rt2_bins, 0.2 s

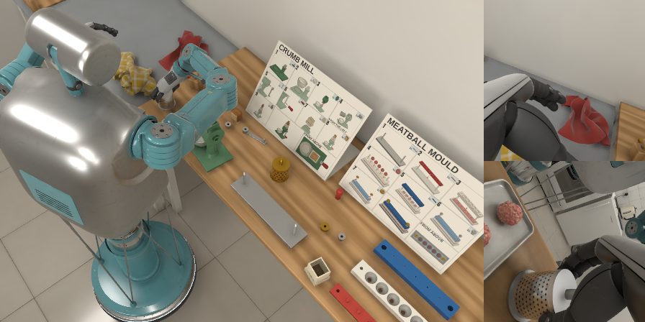R 446 64 917, 16 39 -91, -92 39 0, 52, tips 15 13 124, 25 80 125, 7 80 125. L 437 269 1085, 30 -73 -61, -93 -37 -2, 96, tips 15 12 123, 24 -105 124, 6 -106 125. Base. Camera -436 -715 2150, 50 25 -83, 47 -88 1

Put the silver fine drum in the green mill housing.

0 128 128 150 128 128 128 157 128 128 128 128 128 128 128 128 128 128 128 128 128 128 128 0 128 128 128 128 128 128 128 128 128 128 128 128
